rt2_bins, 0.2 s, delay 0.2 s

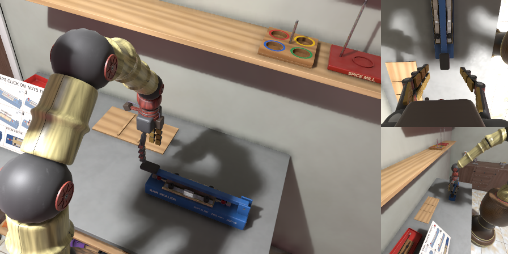R 582 89 210, 1 0 -100, -100 -7 -1, 86. Base. Camera -122 -318 1081, 69 26 -68, 43 -90 9

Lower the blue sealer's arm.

0 128 128 128 128 128 128 80 128 128 128
